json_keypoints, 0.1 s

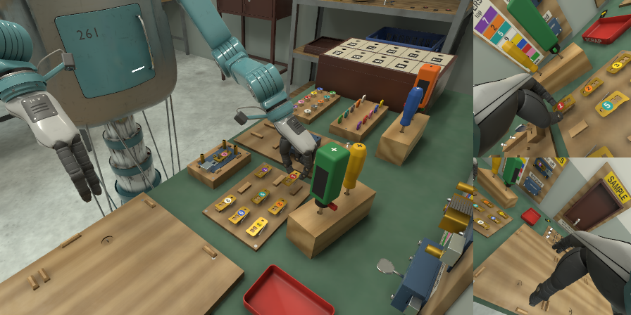R 424 -209 1005, 0 0 -100, 100 0 0, 96, tips 15 -12 123, 21 106 124, 4 106 125. L 575 195 857, 5 0 -100, -99 -12 -5, 7, tips 15 -31 124, 15 -62 125, 7 -44 64. Base. Camera 884 -252 1317, -60 51 -61, 67 75 -3
{"right": {"points": [424.1, -209.1, 1125.0, 365.8, -208.9, 1005.1, 481.8, -209.0, 1004.8], "thumb": [15.0, -12.0, 123.1], "index": [21.2, 105.6, 124.3], "middle": [4.0, 106.3, 125.3]}, "left": {"points": [568.5, 195.3, 976.4, 561.3, 193.8, 855.9, 587.9, 197.0, 857.2], "thumb": [15.2, -31.1, 123.8], "index": [15.4, -61.8, 125.1], "middle": [6.8, -44.2, 64.0]}, "base": [0.0, 0.0, 0.000]}

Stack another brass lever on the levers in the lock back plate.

{"right": {"points": [423.8, -209.3, 1124.8, 365.6, -209.2, 1004.9, 481.6, -209.3, 1004.6]}, "left": {"points": [531.6, 186.0, 1001.4, 527.6, 183.4, 881.1, 547.4, 186.0, 882.0], "thumb": [16.4, -45.8, 119.1], "index": [17.5, -47.0, 120.2], "middle": [6.7, -44.1, 63.2]}, "base": [0.0, 0.1, 0.000]}
